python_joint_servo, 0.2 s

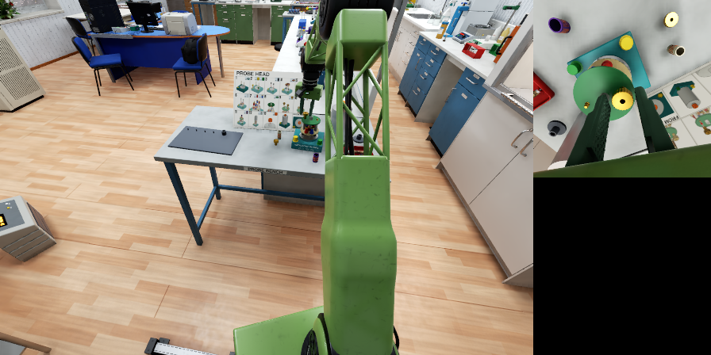R joints 14 41 82 0 56 -157, 932 -222 161, 0 0 -100, 60 80 0, 33. Torso joints 633. Base. Camera 20 176 679, 71 -16 -69, -22 -97 0
arm.servo_j([0.249, 0.724, 1.435, -0.001, 0.985, -2.747])
arm.gripper.move(0.033)
torso.move(0.633)
base.move(0.000, 0.000, 0.000)

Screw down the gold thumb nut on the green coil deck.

arm.servo_j([0.249, 0.725, 1.436, -0.001, 0.983, -2.792])
